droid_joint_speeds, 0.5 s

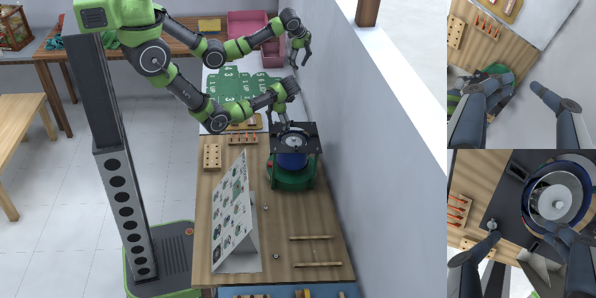R joints -16 27 71 37 -99 91, 593 -17 265, 2 -6 -100, 36 -93 7, 71, tips 0 -43 146, 12 45 146, -12 45 147. L joints -7 43 75 -14 -80 -160, 752 166 450, 0 0 -100, 97 26 0, 26, tips 0 23 145, 12 -21 147, -12 -21 146. Torso joints 837. Base. Camera 80 -1319 1327, 15 74 -65, 97 -23 -4

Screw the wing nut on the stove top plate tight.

[-0.05, 0.07, -0.12, 0.00, 0.06, 0.01, 0.39, 0.000, -0.005, -0.002, 0.000, 0.000, 0.000, 0.000, 0.000, 0.000, 0.00, 0.00, -0.01, 0.00, 0.00, 0.00, 0.79, 0.000, 0.000, 0.000, 0.000, 0.000, 0.000, 0.000, 0.000, 0.000, 0.000, 0.000, 0.000, 0.000]
